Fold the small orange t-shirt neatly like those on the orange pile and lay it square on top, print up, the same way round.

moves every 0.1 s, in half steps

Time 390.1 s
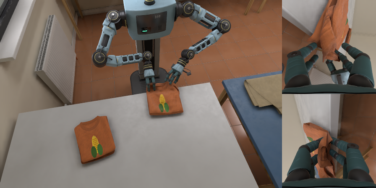C557 R502734408512556418492583555003t518488630i519507628m481507628r481488630e422687438 L533729417443547432470412464063t519540631i519461631m481460631r481539631e624688498

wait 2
Lm500501500
L498498502
L498496502
hold
L500494502
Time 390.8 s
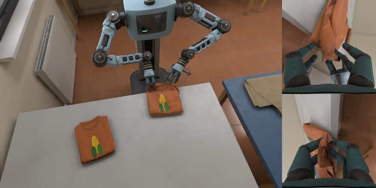C557 R502734408512556418492583555003t518488630i519507628m481507628r481488630e422687438 L532728417443547433470412464064t519540631i519460631m481460631r481540631e624688498

L501494504
L505492507500496500500
L507490511500492500500
L512490516500488500500
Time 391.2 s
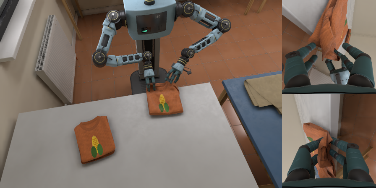C557 R502734408512556418492583555003t518488630i519507628m481507628r481488630e422687438 L533727418445547431471412463064t519540631i519460631m481460631r481540631e625688499

L513490520500488500500
L511492524500488500500
L507494523500486500500
L501498522500480500500
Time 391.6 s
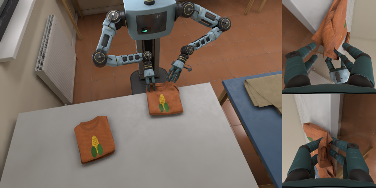C557 R502734408512556418492583555003t518488630i519507628m481507628r481488630e422687438 L535726421450547428473412461064t519540631i519460631m481460631r481540631e626688502

L497500520498474500500
L493500519498468500500
L494502517498466500500
L492502515500466500500
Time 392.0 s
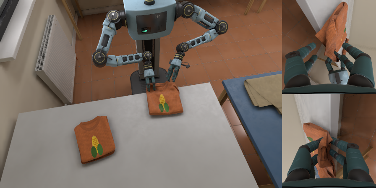C557 R502734408512556418492583555003t518488630i519507628m481507628r481488630e422687438 L535727424463547420480412457064t519540631i519460631m481460631r481540631e623694504

L492504511500466500500
L491506507500468500500
L492510503500470500500
L490514499500472500500
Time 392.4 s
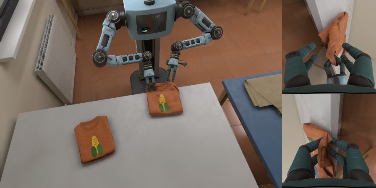C557 R502734408512556418492583555003t518488630i519507628m481507628r481488630e422687438 L534728424477547415488412455064t519540631i519460631m481460631r481540631e617702503

L488516496500474500500
L487518494500474500500
L485518492500474500500
L485518492500474500500
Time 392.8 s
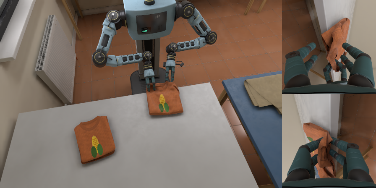C557 R502734408512556418492583555003t518488630i519507628m481507628r481488630e422687438 L533731423490547412495412453064t519540631i519460631m481460631r481540631e609711501

L487516494500474500500
L488512496500472500500
L492508497500476498500
L494504499500482500500
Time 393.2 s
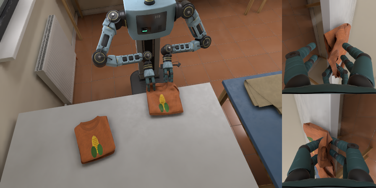C557 R502734408512556418492583555003t518488630i519507628m481507628r481488630e422687438 L531733422502547412501412453064t519540631i519460631m481460631r481540631e601717499

hold
hold
hold
hold
L501502490498500498500t500504500i500496500m500496500r500504500
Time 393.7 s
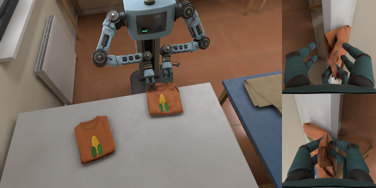C557 R502734408512556418492583555003t518488630i519507628m481507628r481488630e422687438 L531733422505547412503412453064t519540631i519460631m481460631r481540631e598719499

L501504480
L502504472496498499500
L502502470
L504500470
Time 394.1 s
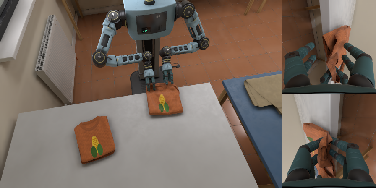C557 R502734408512556418492583555003t518488630i519507628m481507628r481488630e422687438 L531734419505546412503411454071t519544631i519456631m481457631r481544631e598719497

L504500470500498500500
L504500470
L502498470
L502496472500498500500
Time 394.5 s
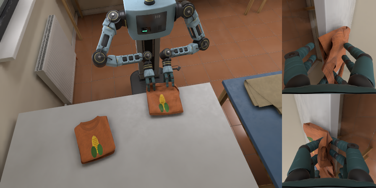C557 R502734408512556418492583555003t518488630i519507628m481507628r481488630e422687438 L532734413506546412503411454071t519544631i519456631m481456631r481544631e597718495

L502496474502498500500
L501498480502498500500
L502498486
L501498492
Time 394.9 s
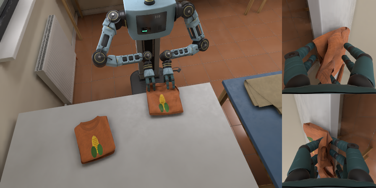C557 R502734408512556418492583555003t518488630i519507628m481507628r481488630e422687438 L532734409507547412504412453071t519544631i519456631m481456631r481544631e595718493

hold
hold
hold
L500500502502500500500t500495500i500506500m500505500r500496500
Lt500488500i500513500m500512500r500489500
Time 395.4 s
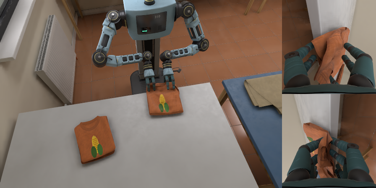C557 R502734408512556418492583555003t518488630i519507628m481507628r481488630e422687438 L533734408507547412504412453070t519543631i519457631m481457631r481544631e595718492

L499498504504500501500t500488500m500512500r500489500
L499498504504500501500t500488500i500512500m500512500r500488500
L499498504504500501500t500489500i500512500m500512500r500488500
L500500502504500501500t500495499i500508499m500507499r500493499
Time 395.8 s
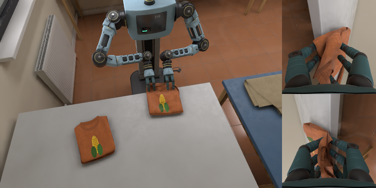C557 R502734408512556418492583555003t518488630i519507628m481507628r481488630e422687438 L533734409507549413504413451044t519528631i519468631m481470631r481530631e595718492

L500500502504500501500t500484496i500526493m500524493r500476493
L500500502504500501500t500475490i500541482m500538482r500463482
L500500502506500501500t500475490i500541481m500537481r500464482
L500500498t500486495i500529487m500525489r500481491
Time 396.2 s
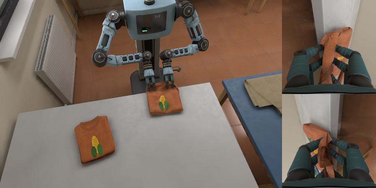C557 R502734409512556418492583555003t518488630i519507628m481507628r481488630e422687438 L532734410507552415505415448004t519508625i519487626m481490626r481508625e595718492

L501502496506500499500t500496501i500516496m500514496r500490498
L501504496506500499500t500500502i500508499m500507499r500496500
L500508498508500499500t500503503i500503501m500502501r500500502
L500510498i500501501m500500501r500502502
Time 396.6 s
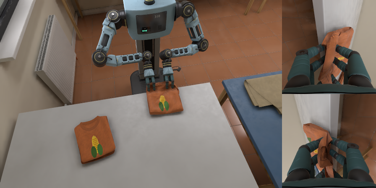C557 R502734408512556418492583555003t518488630i519507628m481507628r481488630e422687438 L532734411508555417505417445005t519510628i519488627m481490628r481509627e594718491

L500510498508502501500
Lt500501501i500499502m500499501r500502502
L502504498506500501500r500502501
Lt500501501i500499501m500498501r500503501
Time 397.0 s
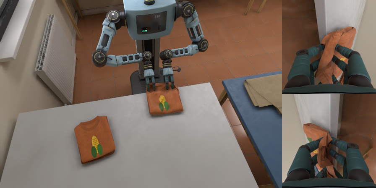C557 R502734408512556418492583555003t518488630i519507628m481507628r481488630e422687438 L532735411507558419505419442010t519513630i519486629m481489629r481512629e594718491

L500502500502500500500i500499501
L500502500t500501501i500499501m500498501r500502501
Li500499501r500502501
hold
Lm500499500
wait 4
Li500499500
hold
hold
L499498504
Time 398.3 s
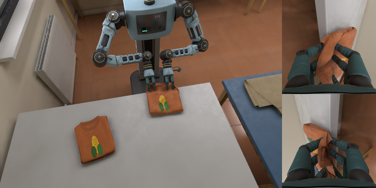C557 R502734408512556418492583555003t518488630i519507628m481507628r481488630e422687438 L532735411507559419505419441014t519515631i519484631m481486630r481515630e594718491

L499496508498500500500t500494498i500509497m500508497r500492497
L499496510t500493498i500510497m500509497r500491497
L499496510496500499500i500510497m500509497r500491497
L499496510t500493498i500509497m500508497r500492497
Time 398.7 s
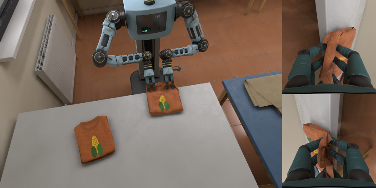C557 R502734408512556418492583555003t518488630i519507628m481507628r481488630e422687438 L532735412507558419505418442007t519513630i519489629m481491629r481511629e594718491

Lt500492497i500509496m500508497r500490496
L499498504498500500500t500490496i500510495m500509496r500488495
L499498504t500490496i500511495m500510496r500487495
Lt500489496i500512495m500511495r500486494
